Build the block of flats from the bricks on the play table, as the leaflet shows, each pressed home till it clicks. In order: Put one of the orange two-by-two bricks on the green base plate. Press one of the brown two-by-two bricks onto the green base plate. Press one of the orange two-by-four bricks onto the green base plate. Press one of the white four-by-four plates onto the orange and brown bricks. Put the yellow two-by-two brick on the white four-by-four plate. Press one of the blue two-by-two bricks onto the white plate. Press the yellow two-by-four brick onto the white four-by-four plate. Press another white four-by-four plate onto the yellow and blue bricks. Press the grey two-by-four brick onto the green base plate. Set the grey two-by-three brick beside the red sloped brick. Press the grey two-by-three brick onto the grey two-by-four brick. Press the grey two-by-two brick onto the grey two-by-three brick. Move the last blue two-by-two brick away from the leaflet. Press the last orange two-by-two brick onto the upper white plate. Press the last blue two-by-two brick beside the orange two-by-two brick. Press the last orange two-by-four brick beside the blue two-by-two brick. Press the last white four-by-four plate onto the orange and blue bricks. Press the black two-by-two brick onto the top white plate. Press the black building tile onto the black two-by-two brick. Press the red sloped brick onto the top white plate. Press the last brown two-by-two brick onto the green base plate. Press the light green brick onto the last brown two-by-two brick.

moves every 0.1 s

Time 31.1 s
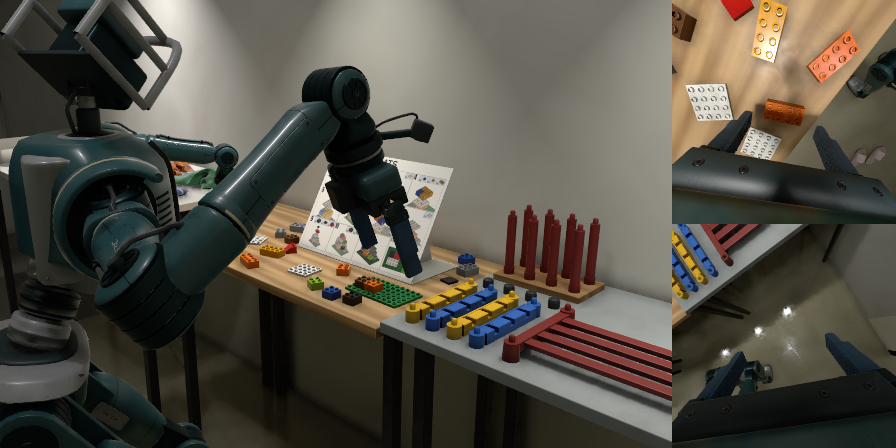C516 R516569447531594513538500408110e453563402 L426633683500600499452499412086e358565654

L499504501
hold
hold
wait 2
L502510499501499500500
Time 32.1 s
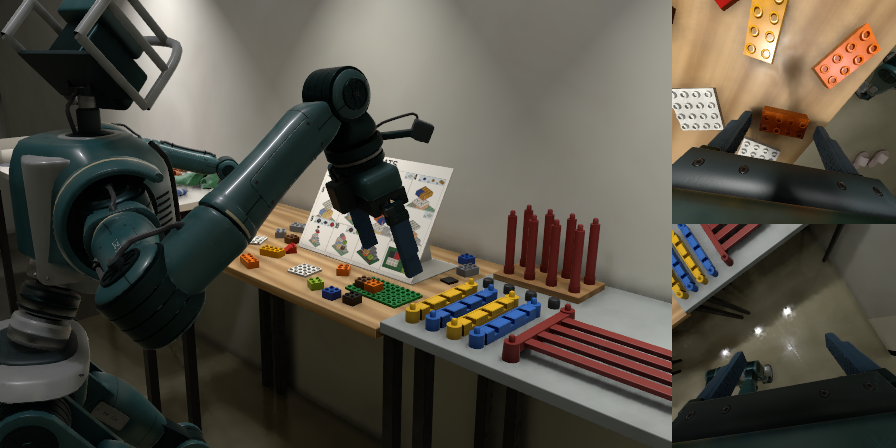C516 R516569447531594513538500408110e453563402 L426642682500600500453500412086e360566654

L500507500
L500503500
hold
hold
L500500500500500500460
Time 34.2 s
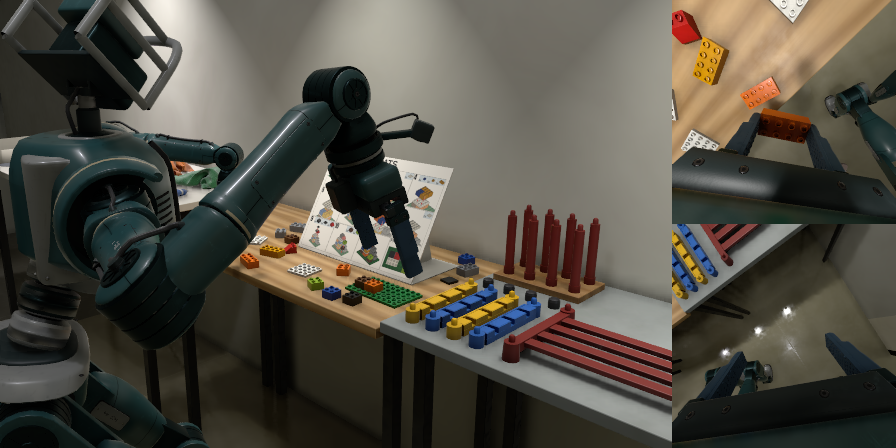C516 R516569447531594513538500408110e453563402 L434627648500600501477501403062e360564654

L501488448499490500500
L499493452498492501500
L499495460
L499497473499498500500
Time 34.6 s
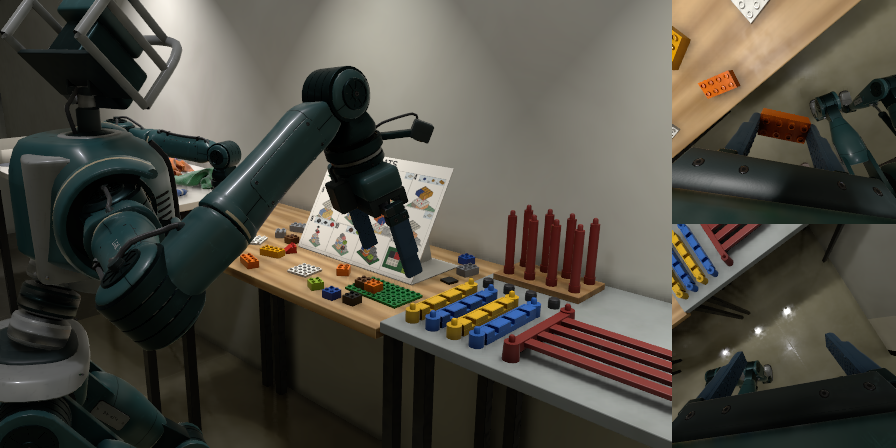C516 R516569447531594513538500408110e453563402 L435623628500600500488500401062e365562655

hold
L500500498
hold
L500500500
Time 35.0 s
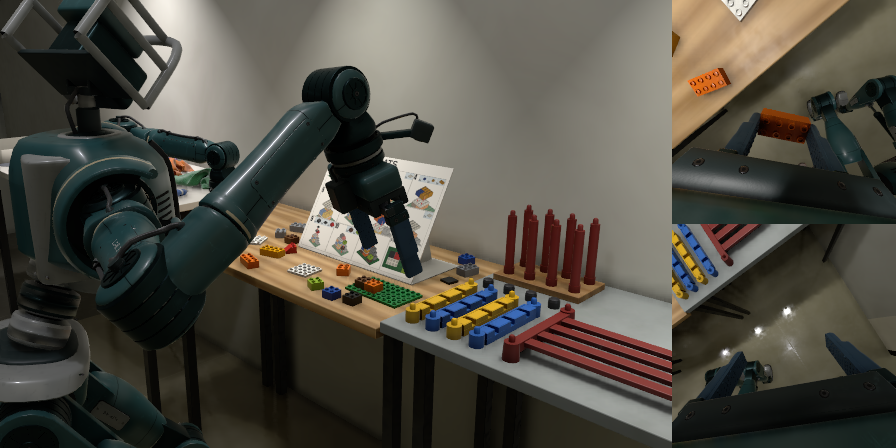C516 R516569447531594513538500408110e453563402 L434622625500600500488500401062e366562656

R500498500 L500497500e501495499
R500491500e500490500 L500491500e501489500
R500483500e499482500 L500483500e501482500
R500478500e499477500 L500479500e500478500
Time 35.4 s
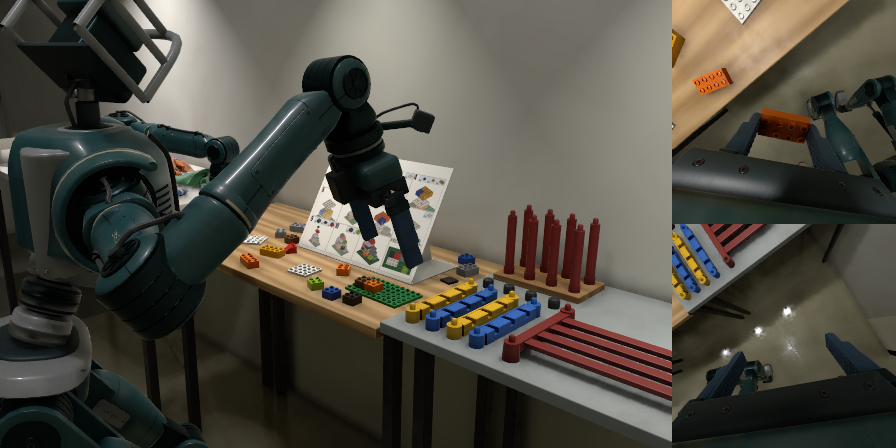C516 R517565447531594513538500408110e454559402 L434618625500600500488500401062e366557656

R500479500e499478500 L500479500e500478500
R500483500e499482500 L500483500e500482500
R500491500e499492501 L500491500
Re500498500
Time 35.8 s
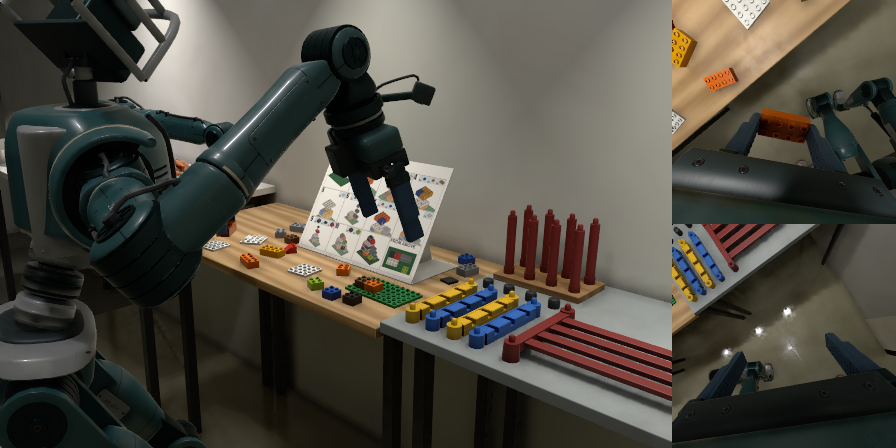C516 R516558447531594513538500408110e453552402 L434611625500600500488500401062e366550656

hold
hold
hold
B501501500
R500500500 B504504501
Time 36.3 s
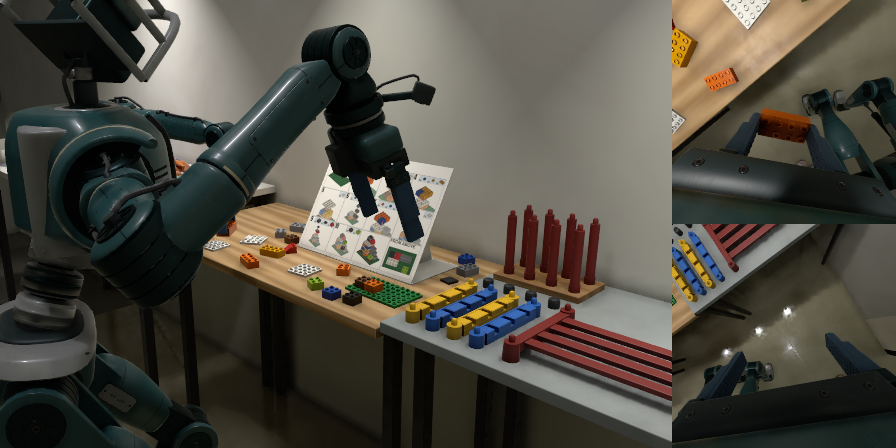C516 R517558447531594513538500408110e453552402 L434611625500600500488500401062e366550656

B510508502
B517514503
B523519505
B527524506
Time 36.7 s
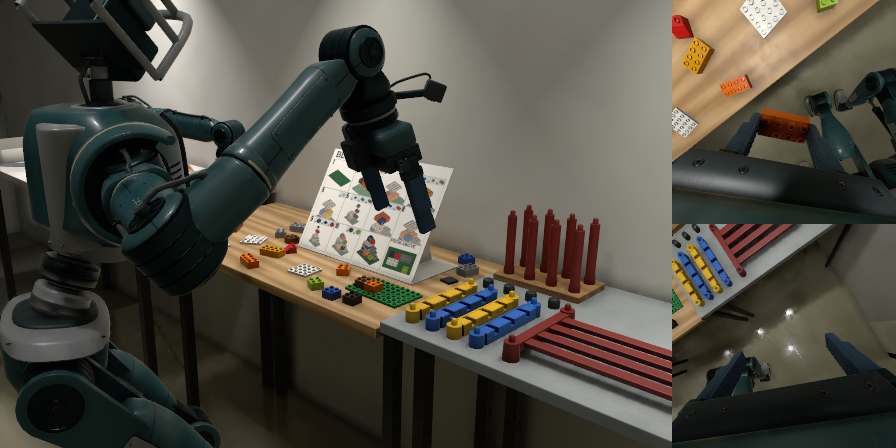C516 R522558458531594513539500408110e458552410 L438611635500600500490500401062e369550663

B531528507
B536531508
B539534508
B541536509
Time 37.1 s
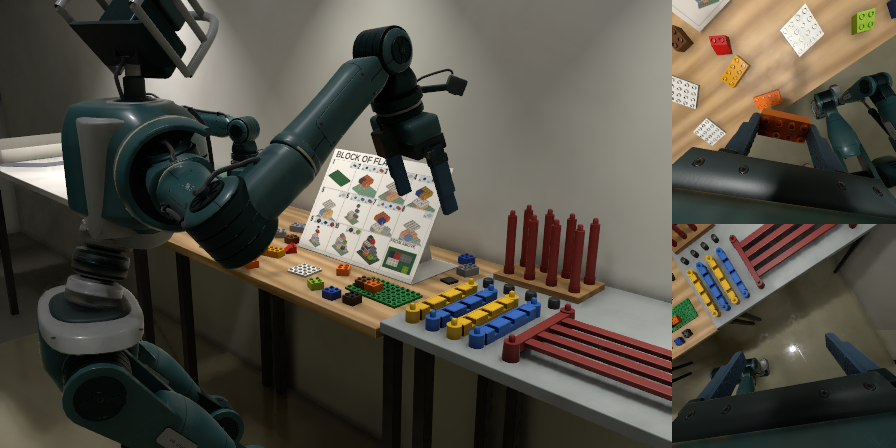C516 R533558479531594514541500409110e469552429 L444611655500600500492500400062e374550680

B542537509
B543537510
B543537509
B542537509
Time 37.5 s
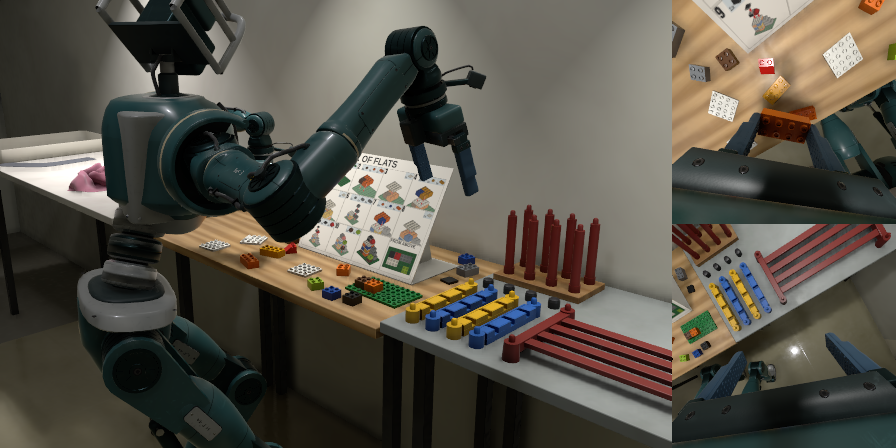C516 R545558505530594515544500410110e483552454 L451611678500600500495500400062e380550702

B539535508
B536532508
B532528507
B529524507
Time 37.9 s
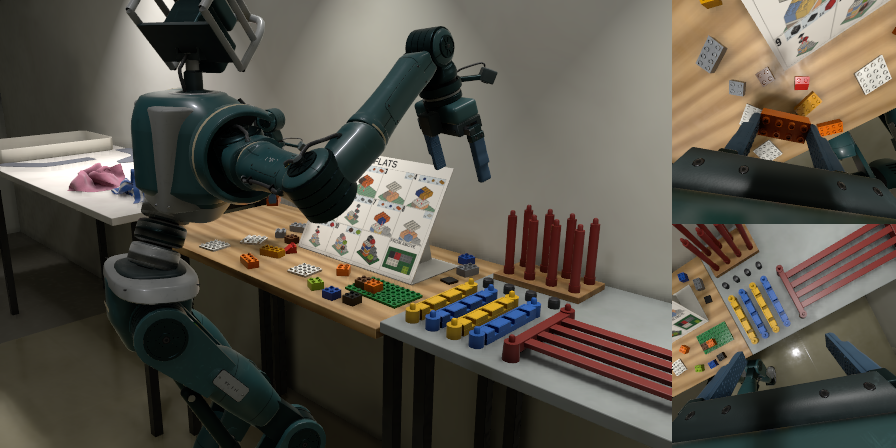C516 R554558527530594515546500411110e493552475 L456611698500600500497500400062e385550720

B524520505
B518516504
B512511503
B506505502
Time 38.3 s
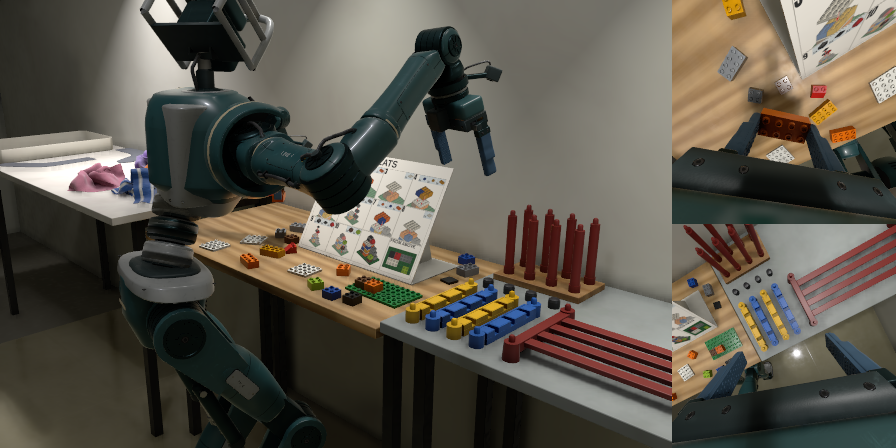C516 R558558538530594516547500412110e499552486 L459611707500600500498500400062e388550730

hold
hold
hold
hold
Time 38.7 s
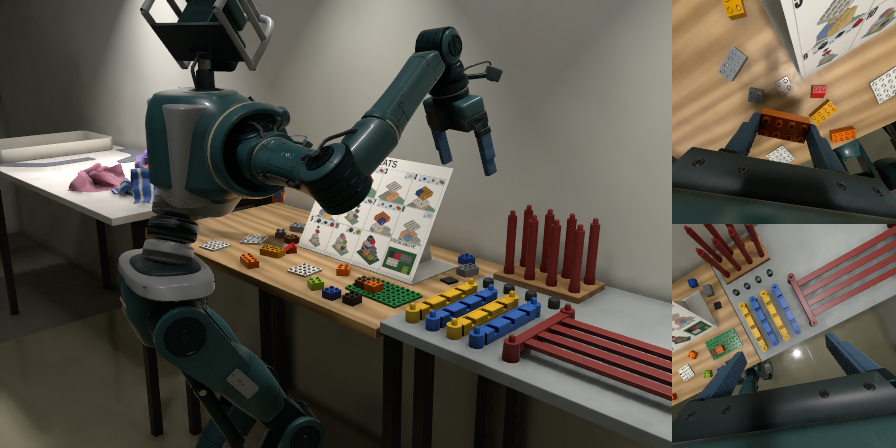C516 R558558537530594516547500412110e499552486 L459611707500600500498500400062e388550730

hold
hold
L507503489
L515506477500499500500
L522508467500497500500
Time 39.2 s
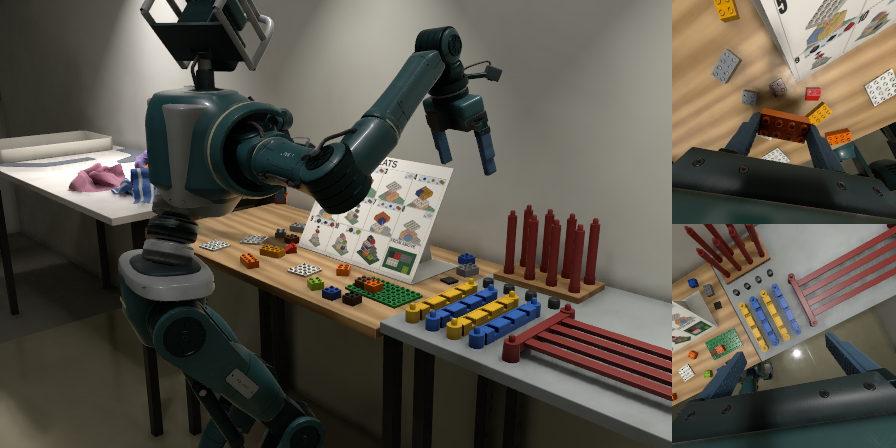C516 R558558537530594516547500412110e499552486 L462613702500600500499500400062e394549732

L527509460499494500500
L529510456499491500500e564491500
L530510456500490500500e565492496
L530510457500489500500e563496491
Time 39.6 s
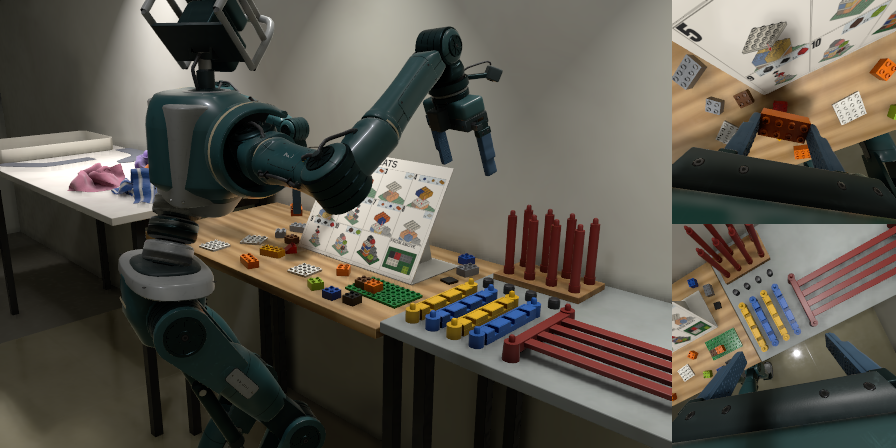C516 R558558537530594516547500412110e499552486 L474617684500600501510501401062e419546732

L530510457499488500500e561501485
L532510457499487500500e559503481
L533510457500486500500e558505475
L533510459500485500500e552506473
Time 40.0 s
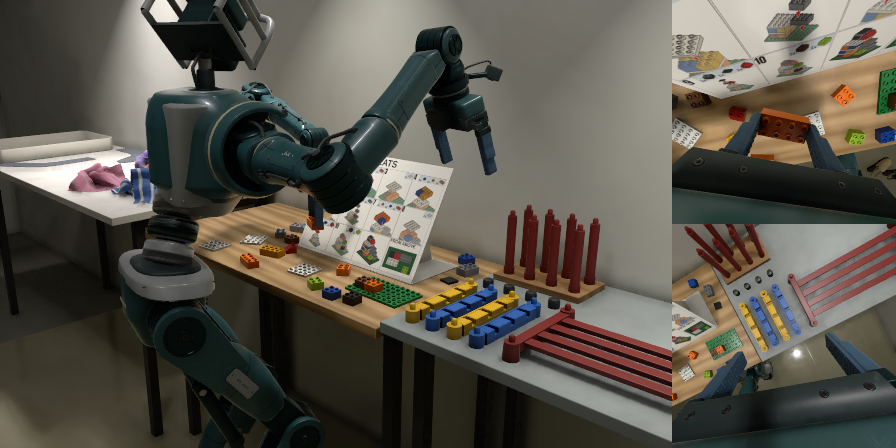C516 R558558537530594516547500412110e499552486 L488621666500600500529501404062e446547724

L533510459500485499500e547508470
L533510459500485499500e543509468
L533513459500486500500e540511465
L534513460500487499500e535512464
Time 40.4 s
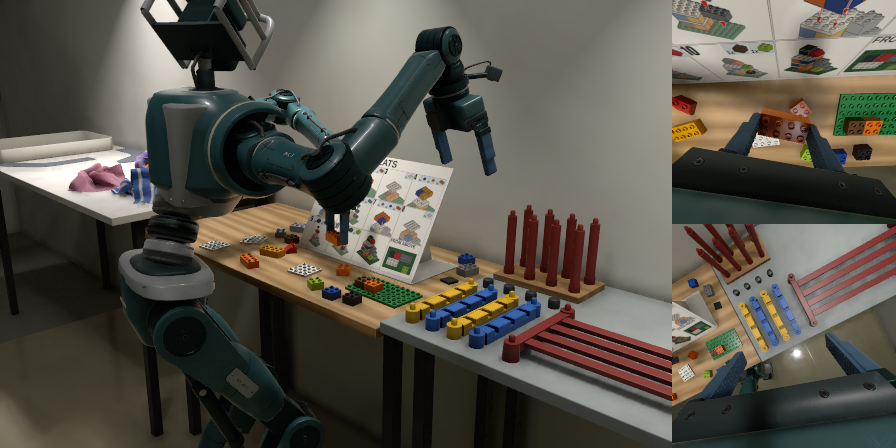C516 R558558537530594516547500412110e499552486 L502626648499600500549501413062e465551709

L533514460500488499500e533513461
L533515460500489499500e528514460
L532515461500491499500e524515459
L529515463500492499500e521515458
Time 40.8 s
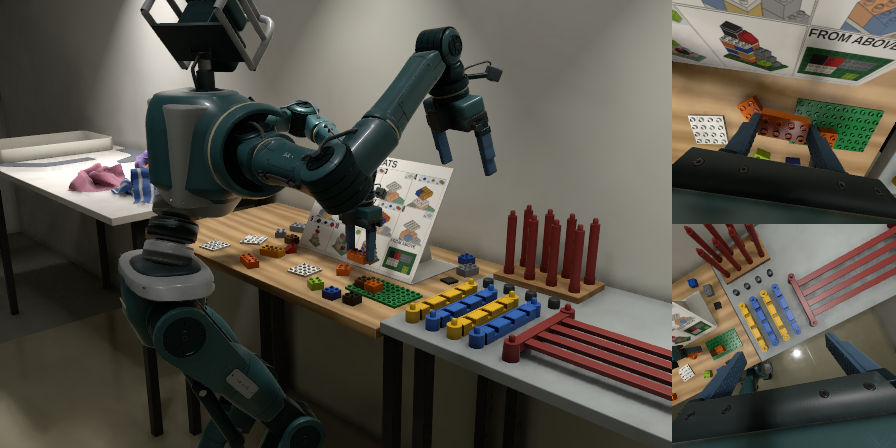C516 R558558537530594516547500412110e499552486 L516632630500600500563500422062e478557691

L526513469500494499500e516512462
L520511477500496500500
L513508486
L506507494
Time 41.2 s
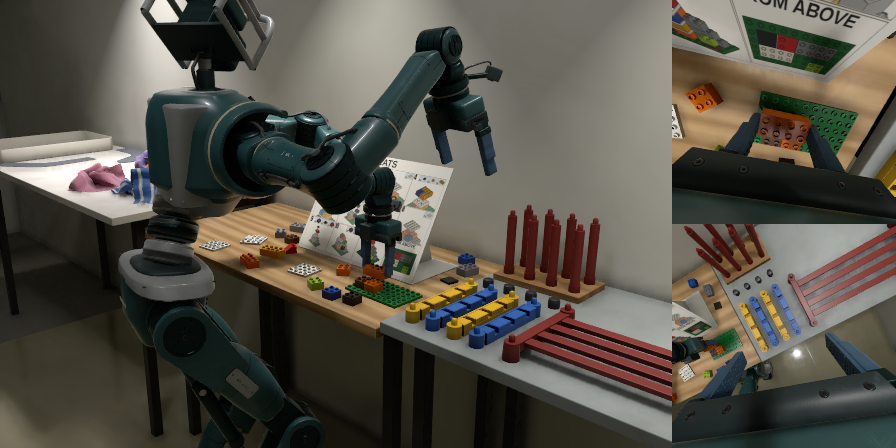C516 R558558537530594516547500412110e499552486 L524637619499600500568501426062e483562678

L502506499
L500504500
L500503500
hold
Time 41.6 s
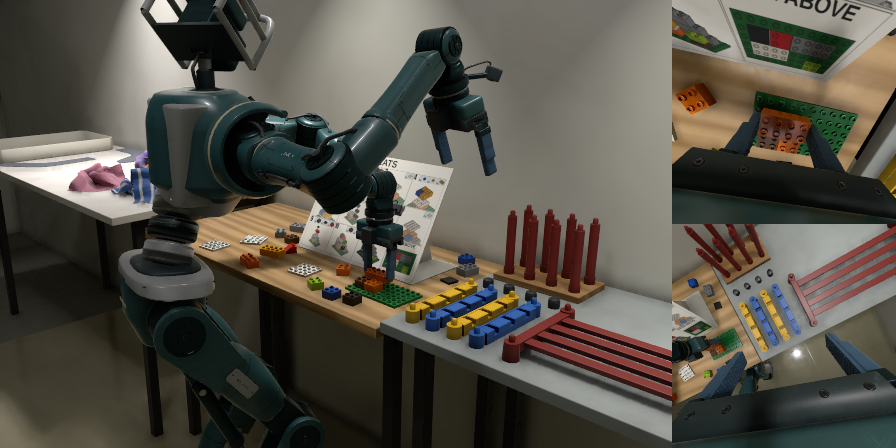C516 R558558537530594516547500412110e499552486 L525639619500600500568500426062e483563677

hold
hold
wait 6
L499500501
hold
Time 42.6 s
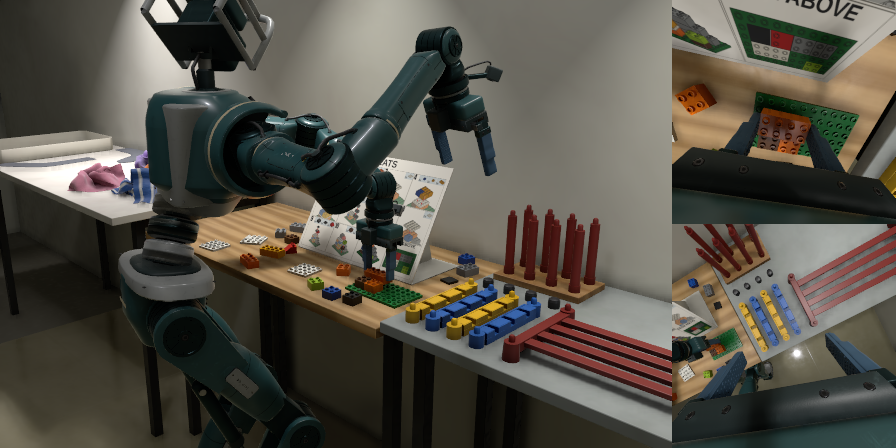C516 R558558537530594516547500412110e499552486 L524639619500600500568501426062e483563677

hold
hold
L499503499
L499505499
L499506500
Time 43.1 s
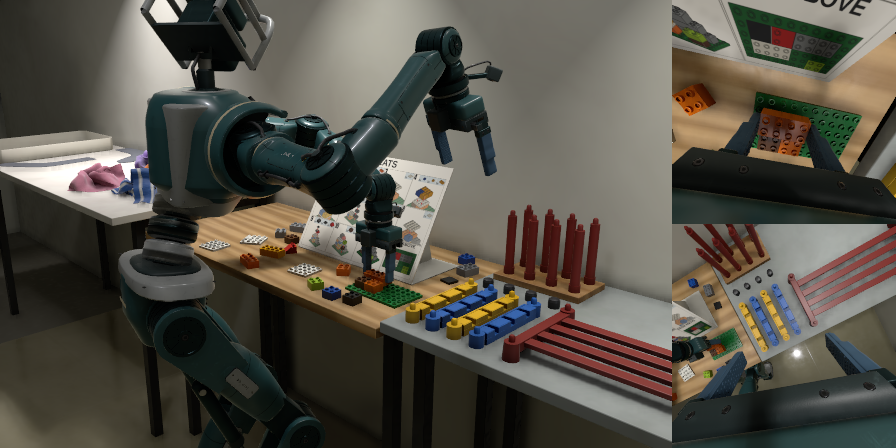C516 R558558537530594516547500412110e499552486 L524640619500600500568501426062e483564677

L500505500
hold
L500502499
hold
L501502500
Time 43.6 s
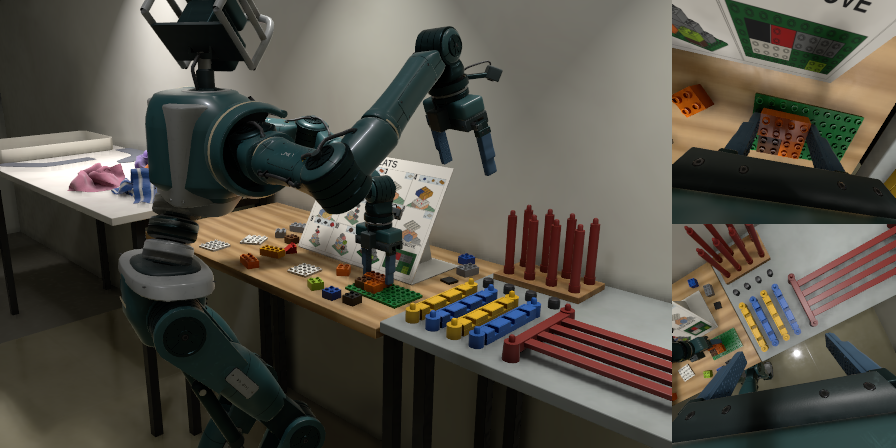C516 R558558537530594516547500412110e499552486 L524642619500600501568501426062e483564677

L500502500
L499504501499500499500
L499509500
L499515500
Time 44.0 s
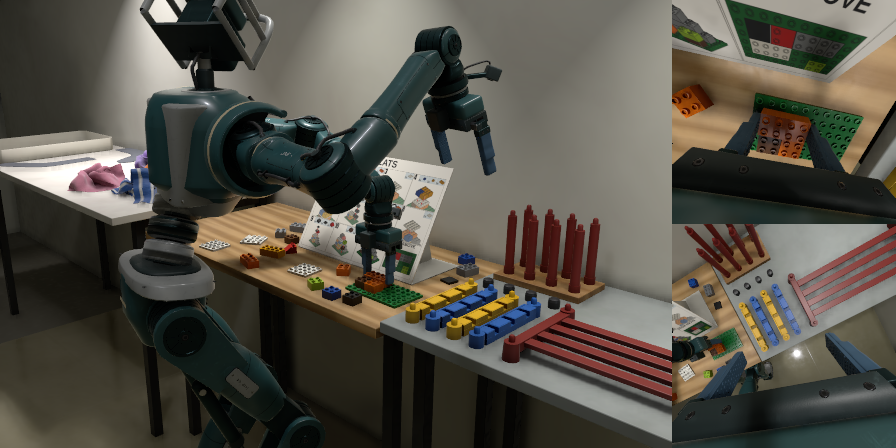C516 R558558537530594516547500412110e499552486 L524641619500600501568500426062e483564677

L499518500
hold
L499512500
L499506500
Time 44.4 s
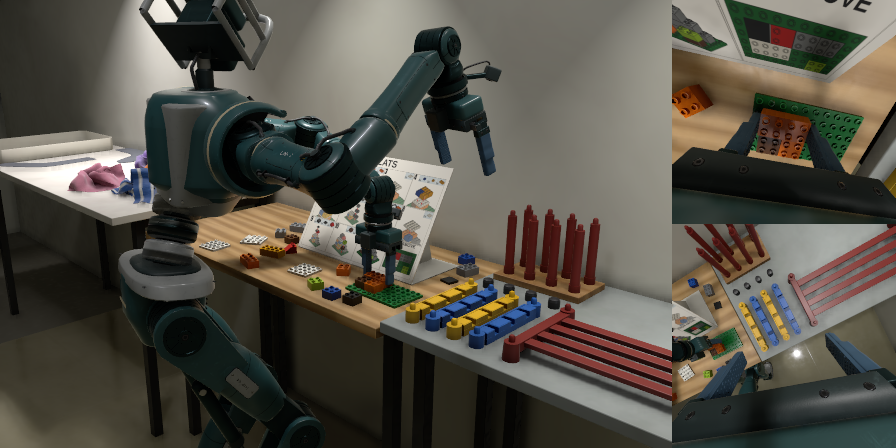C516 R558558537530594516547500412110e499552486 L524642619500600501568500426062e483565677

L499505500
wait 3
L500503500
L500501499
hold
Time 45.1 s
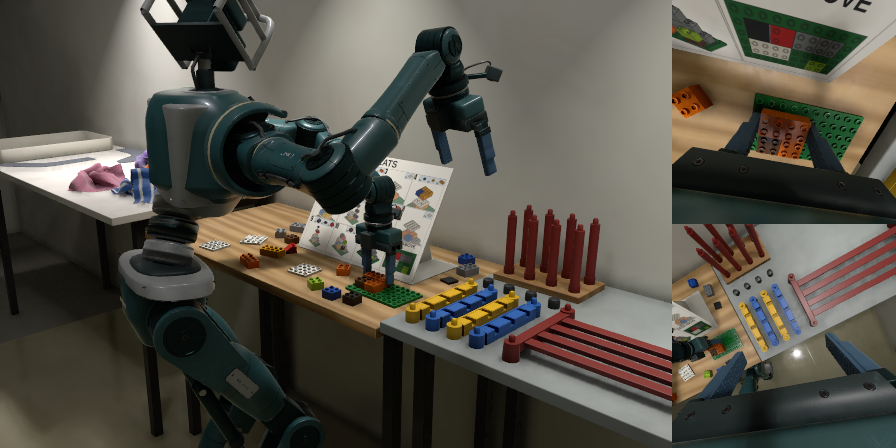C516 R558558537530594516547500412110e499552486 L524642619500600500568500426062e483565677

L501501499
hold
L500502499
hold
L500504500
L500510500e501501497
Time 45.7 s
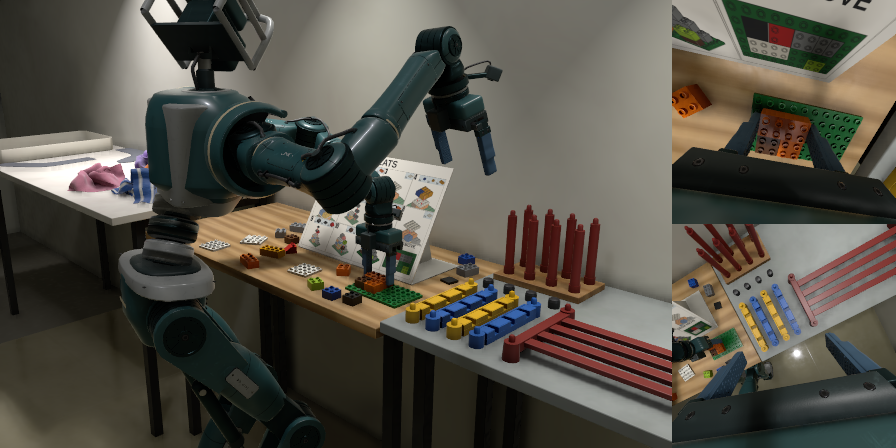C516 R558558537530594516547500412110e499552486 L525642619500600500568500426062e483565677

L500516500e501506495
L500518500
L500516500
L500509500
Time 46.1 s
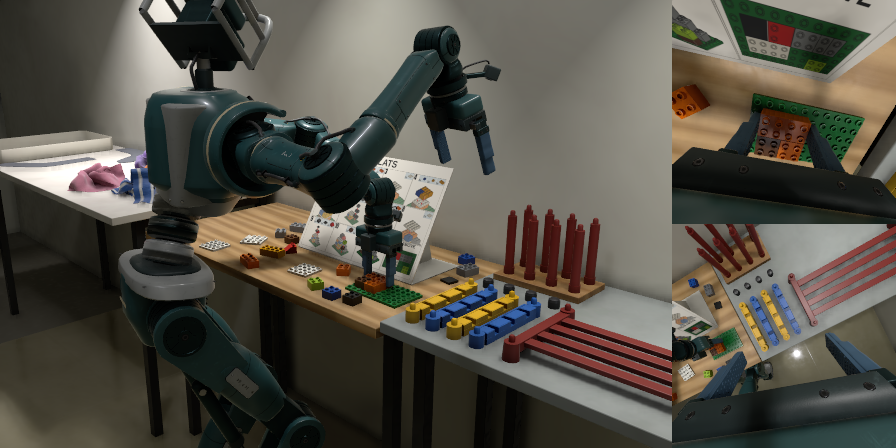C516 R557558537530594516547500412110e499552486 L525643619500600500568500426062e483565676

L500503500
L500501500
hold
hold
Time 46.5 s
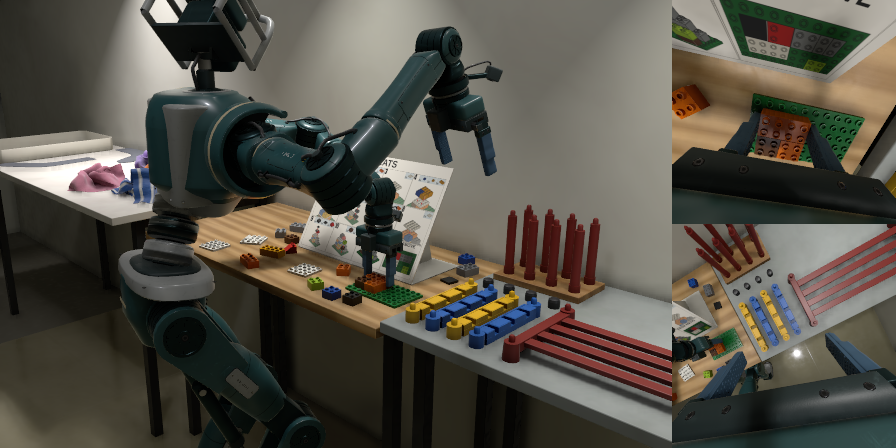C516 R558558537530594516547500412110e499552486 L525643619500600500568500426062e483565676

hold
L499501500500500500510
hold
hold
hold
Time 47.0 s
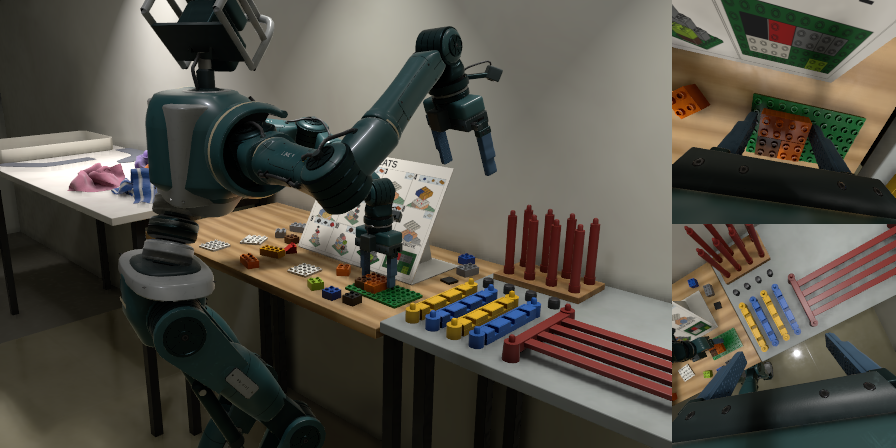C516 R558558537530594516547500412110e499552486 L524643618500600500568500426072e483565676

L500498500
L500489501
L497480503
L485479510
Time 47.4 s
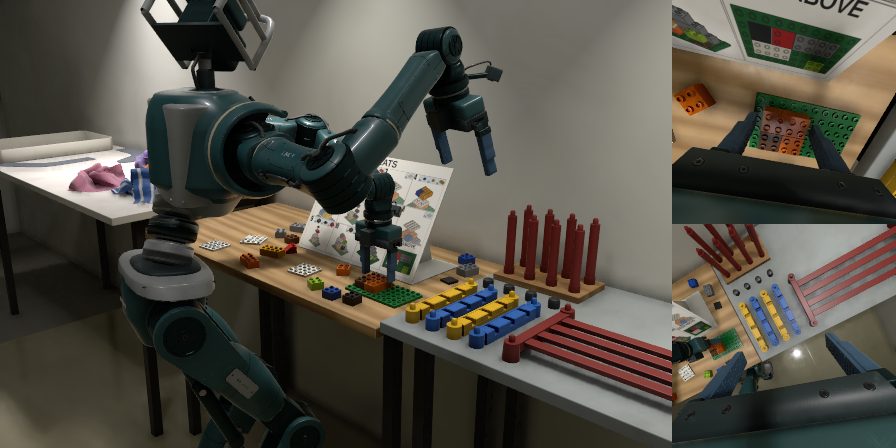C516 R558558537530594516547500412110e499552486 L524640619500600500568500426072e483563678

L472482518499499500513
L461486525499497501500e485483539
L455489529500496501500
L452492531500496501500
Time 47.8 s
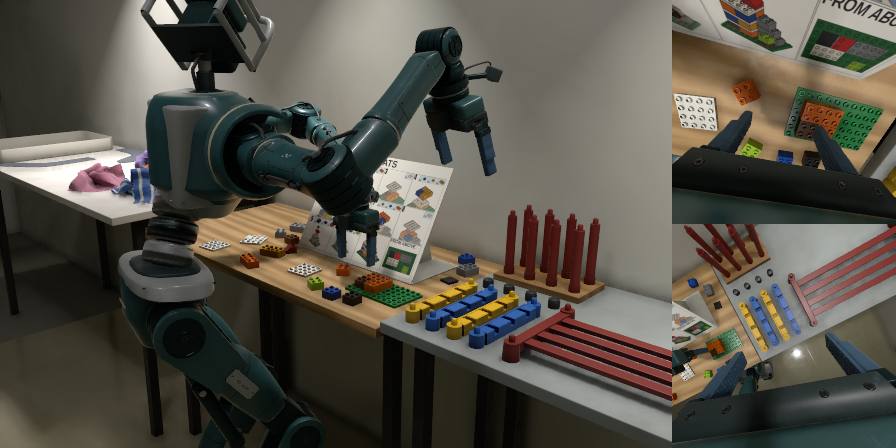C516 R558558537530594516547500412110e500553487 L509632629501600500570499429085e477556693

L451495532500495501500
L451500531500495501500
L452505528500496501500
L456507523500497501500e475499527
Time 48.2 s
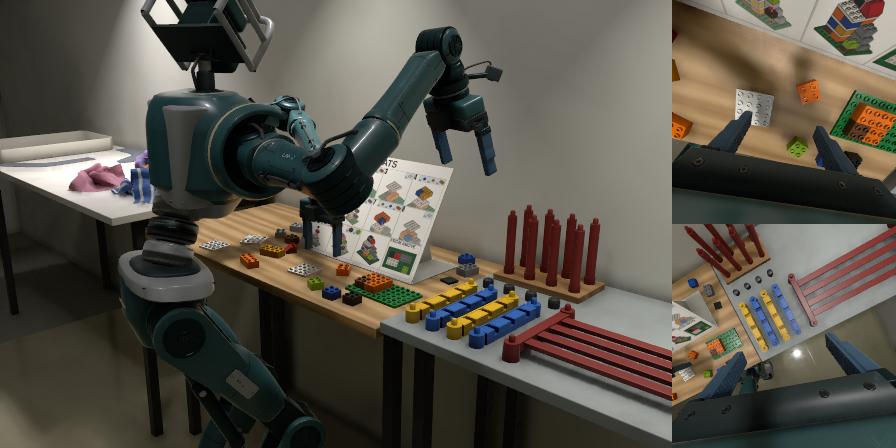C516 R558558537530594516547500412110e500553487 L489632642501600500574499433085e465554709

L465509517500498501500e482499518
L479510510e489502510
L491510504e496506503
L498506501e500506499
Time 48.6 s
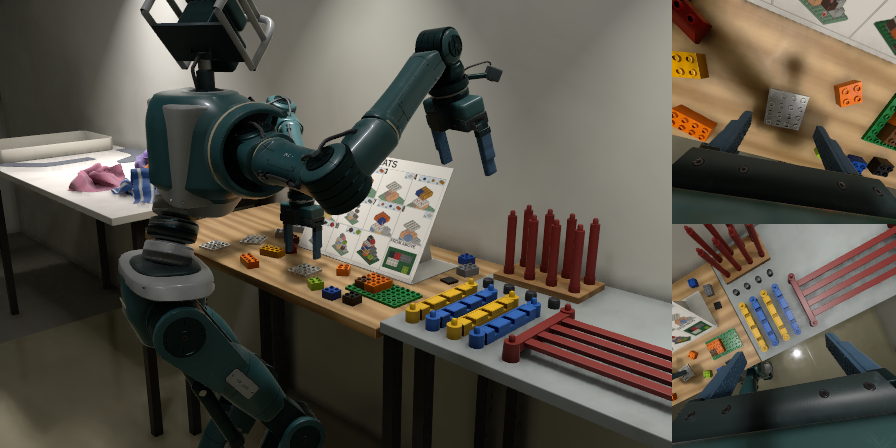C516 R558558537530594516547500412110e499552486 L479636647501600500576499434085e459555715

Le500503500
hold
hold
hold
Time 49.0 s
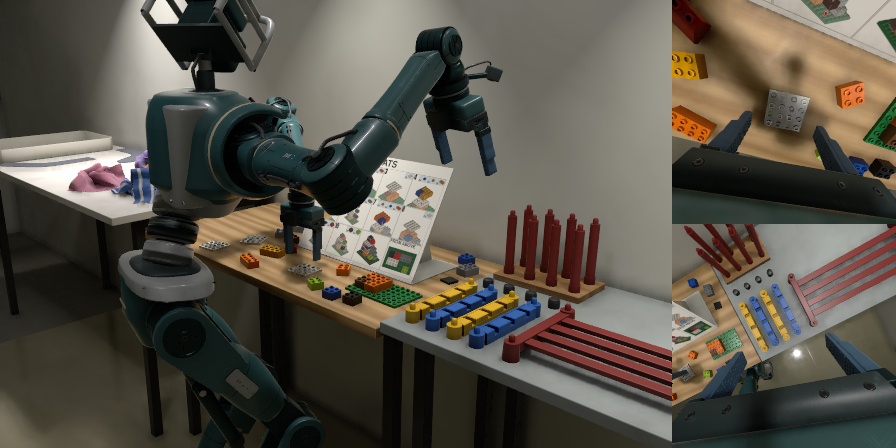C516 R558558537530594516547500412110e500553487 L479636647500600500576500434085e459556715

L502510501500499500500
L504519502
L503521502
L502518501
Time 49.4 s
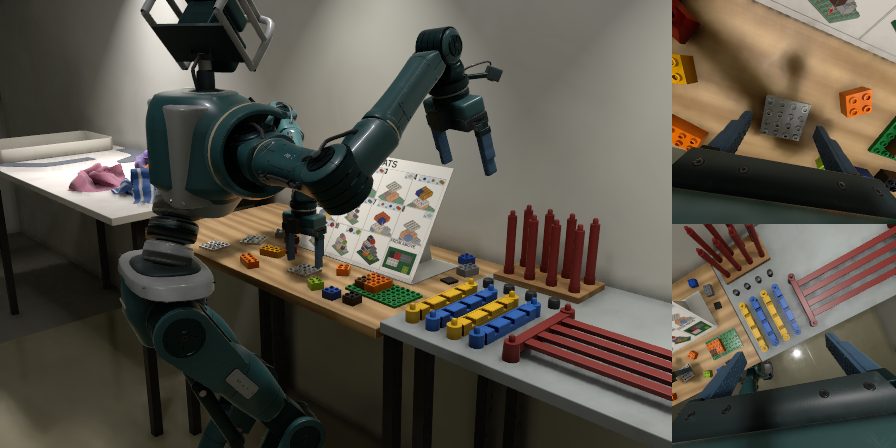C516 R558558537530594516547500412110e500553487 L480642647500600500576500435085e460560714

L501513500500500500500
L500508499
hold
L500501500
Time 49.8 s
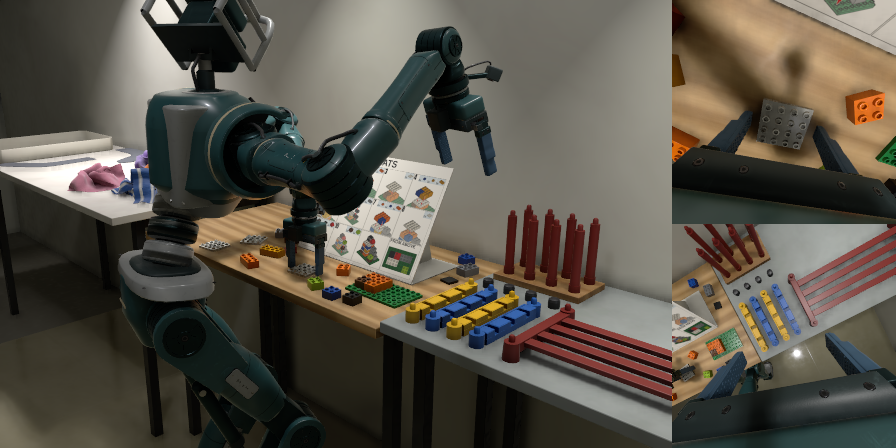C516 R558558537530594516547500412110e500553487 L480646647500600500576500435085e460562714

hold
L500500500500500500460
L500500500500500500460
L500500500500500500460
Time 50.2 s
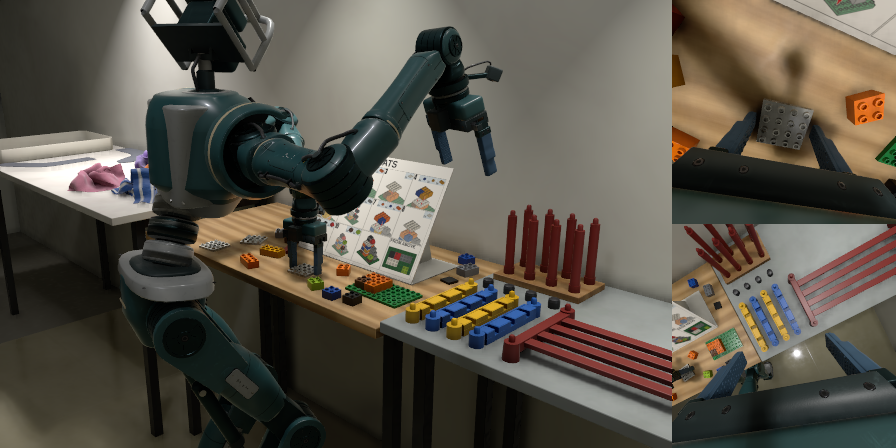C516 R558558537530594516547500412110e500553487 L480646647500600500576500435070e460563714

L500500500500500500460
L500500500500500500460
L500500500500500500490
L500494500500500500490
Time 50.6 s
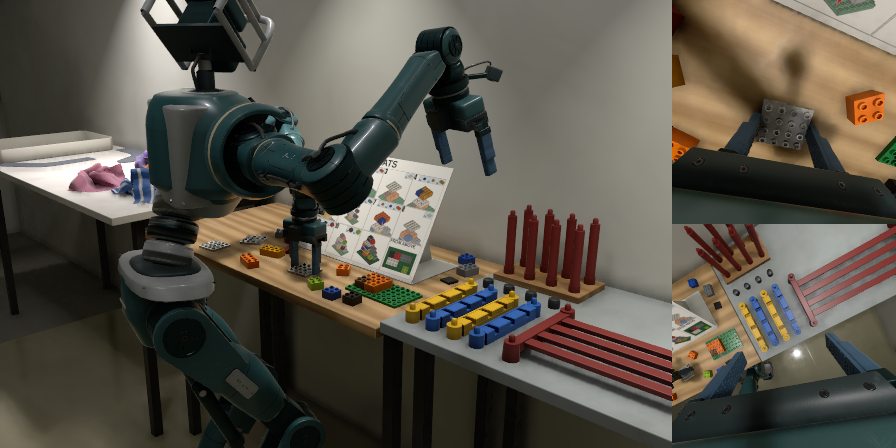C516 R558558537530594516547500412110e500553487 L480646647500600500576500435063e460563714

L500485500500500500490e500488501
L504481496e504485498
L511483489
L522486480500501500500
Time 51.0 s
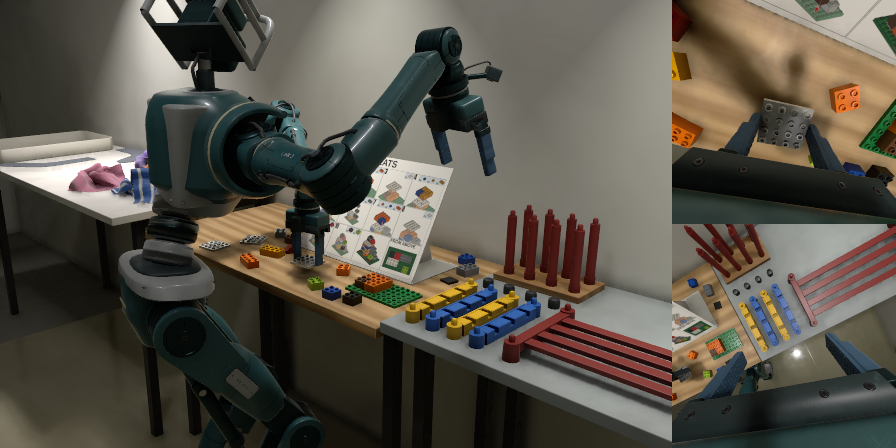C516 R558558537530594516547500412110e499552486 L483639644500600500576500435063e462558712

L532487471500503500500
L537488467500504500500
L540489466500504500500e528496463
L543493467500505499500
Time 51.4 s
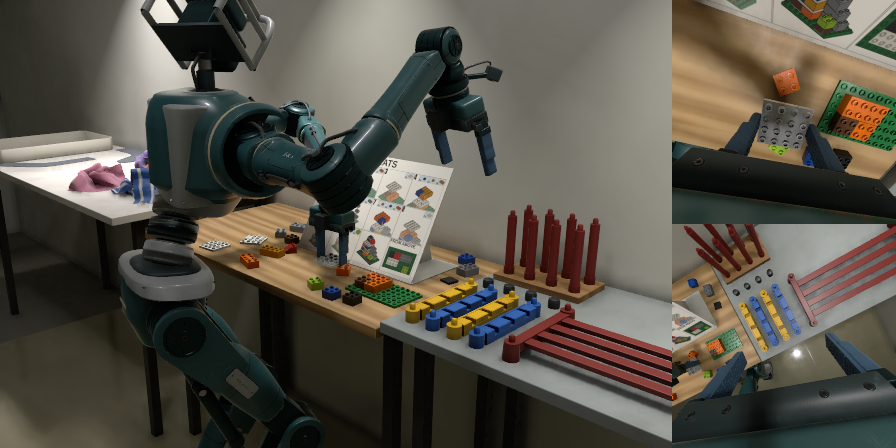C516 R558558537530594516547500412110e500552486 L499634630499600500572501431063e473557699

L546498470500505499500
L544502474500504499500
L540504476500503499500
L532504481500502499500
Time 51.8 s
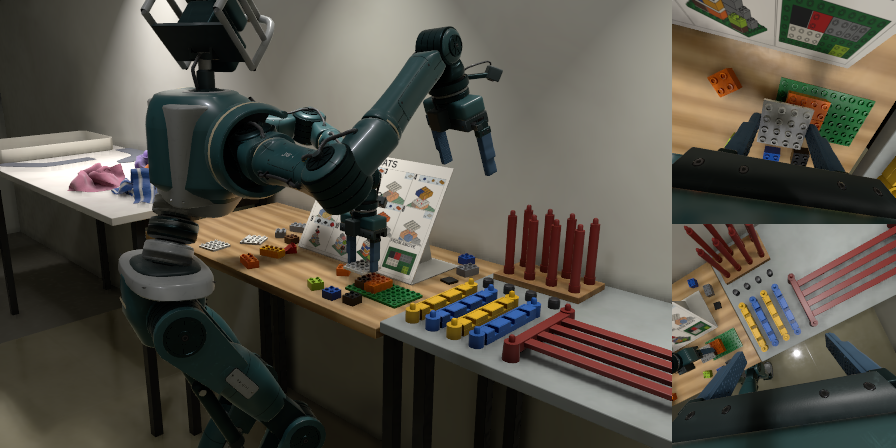C516 R558558537530594516547500412110e500552486 L517634619499600500568501427063e481560683

L523504487
L513504493
L506505497
L501505500
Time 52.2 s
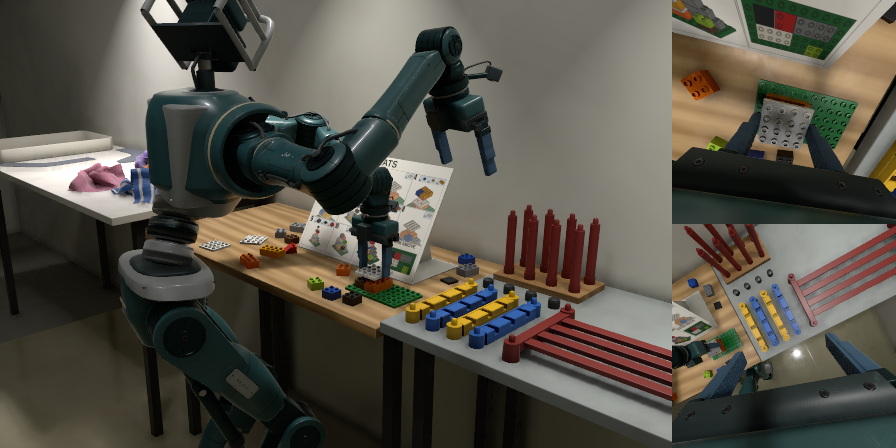C516 R558558537530594516547500412110e500552486 L522636616500600500568500427063e483562677

L500504500
L500502500
L500501500
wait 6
L500501500500501500500
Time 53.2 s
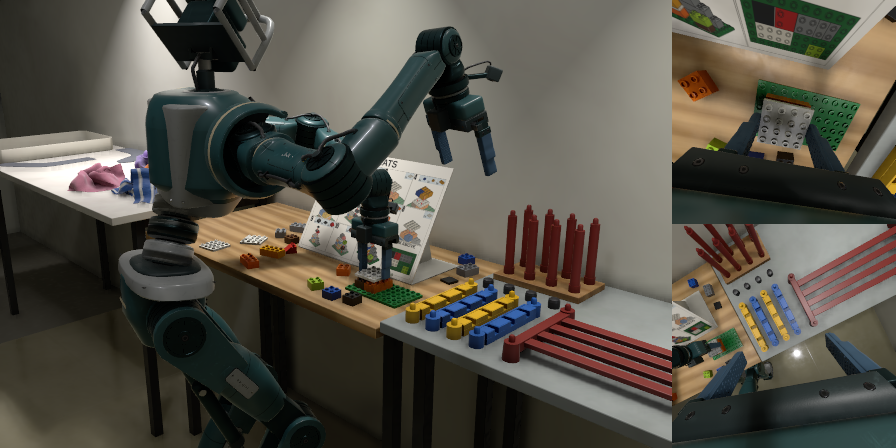C516 R558558537530594516547500412110e499552486 L522637616500600500568500427063e483563677

L500503500
L500504500
L500504500
hold
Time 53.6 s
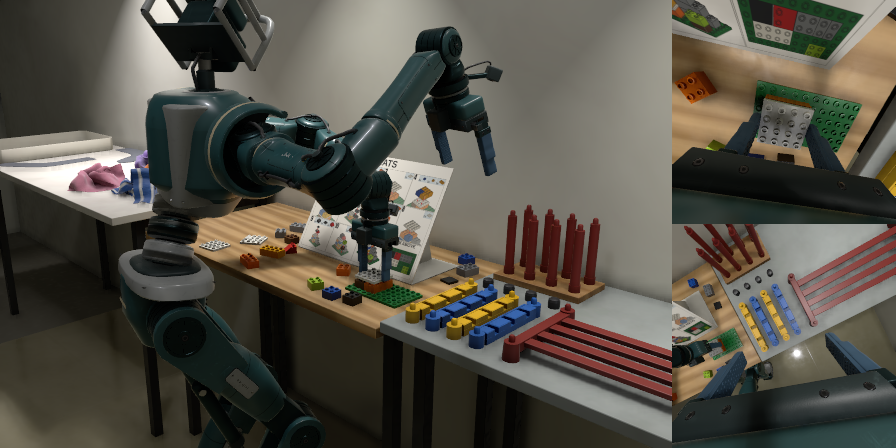C516 R558558537530594516547500412110e499552486 L522638616500600500567500426063e483563677

L500502501
L499502500e500497500
hold
L499503499
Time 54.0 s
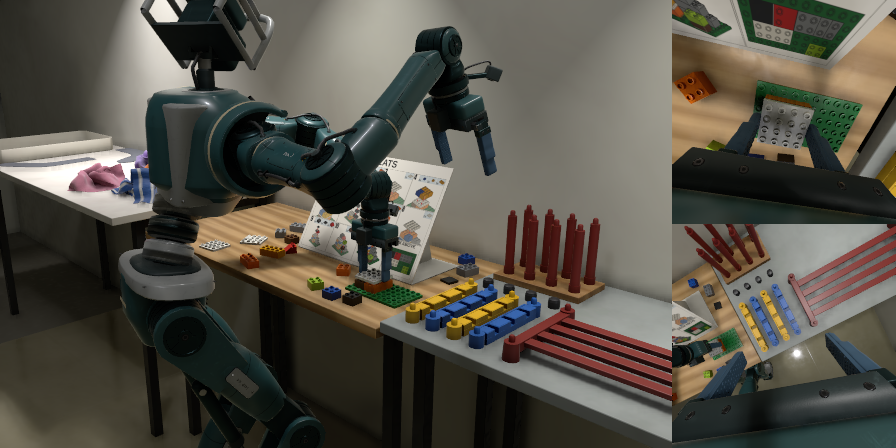C516 R558558537530594516547500412110e499552486 L522638616500600500567500426063e483563677

L500504499
L500507500
L500510500
L499506501
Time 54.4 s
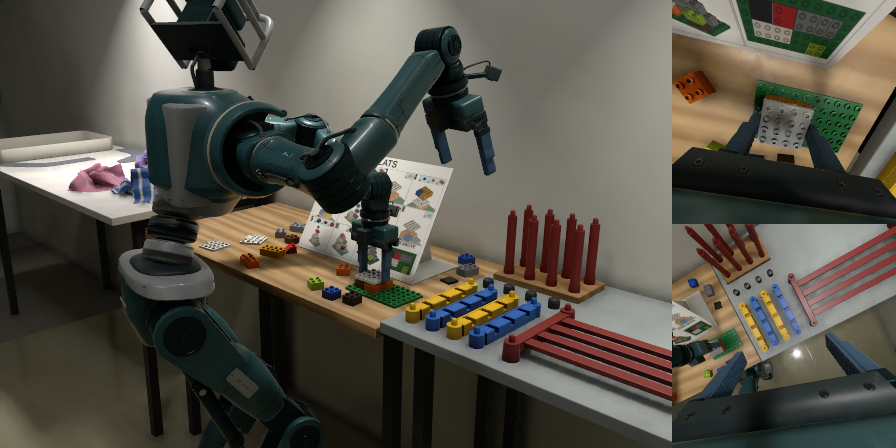C516 R558558537530594516547500412110e499552486 L522639616500600500567500426063e483563676

L499503500
L499502500
hold
hold
L500501500500500500510
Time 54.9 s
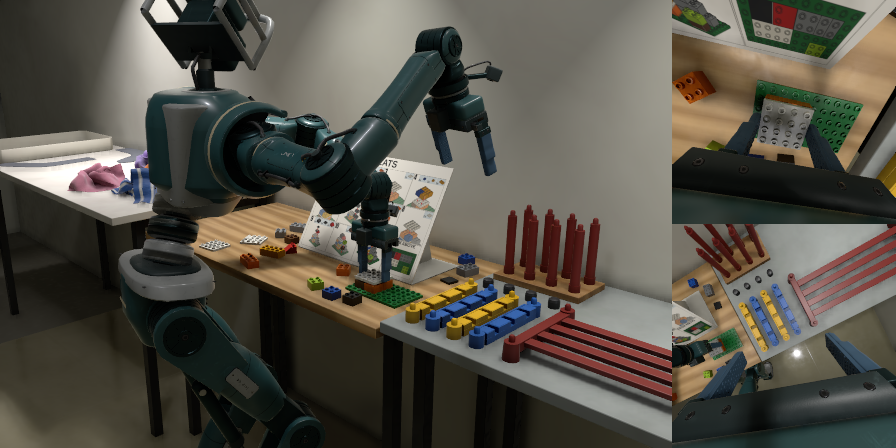C516 R558558537530594516547500412110e499552486 L522639616500600500567500426063e483563677

L500499500
L500493501
L500489501
L500492500
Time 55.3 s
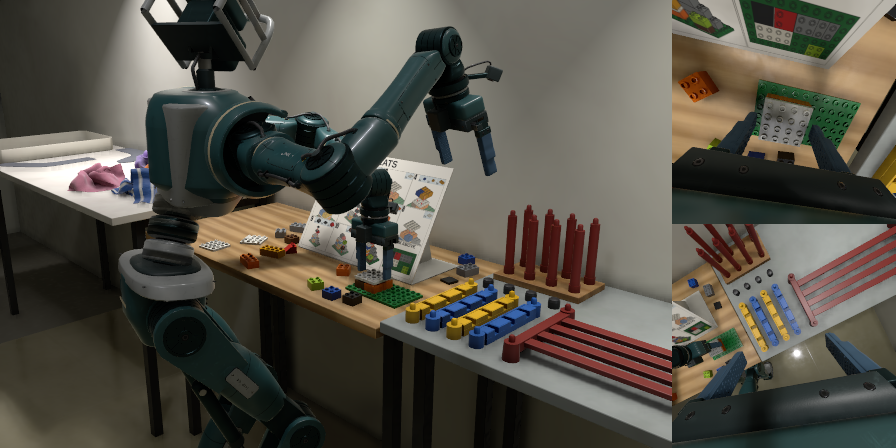C516 R558558537530594516547500412110e499552486 L522636616500600500567500426073e483562677

hold
hold
L500501500500500500469
hold
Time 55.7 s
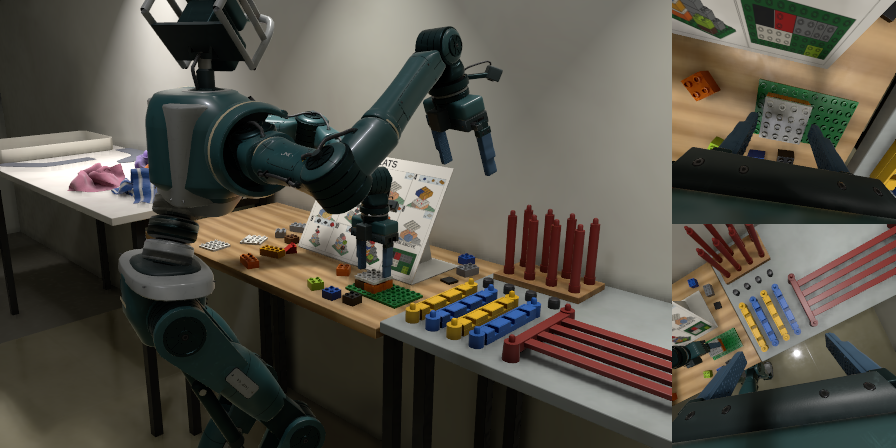C516 R558558537530594516547500412110e499552486 L522636616500600500567500426070e483561677

hold
hold
hold
hold
hold
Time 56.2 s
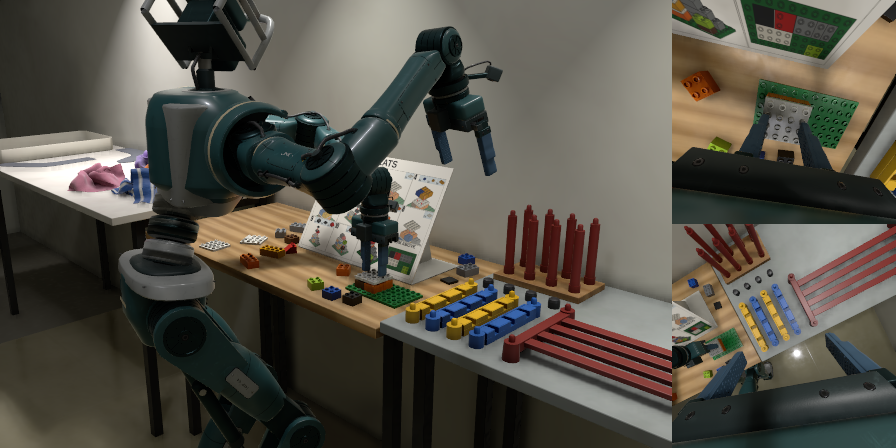C516 R558558537530594516547500412110e499552486 L522636616500600500567500426042e483562677

L500503500
L500506500
L500510500
L500515500
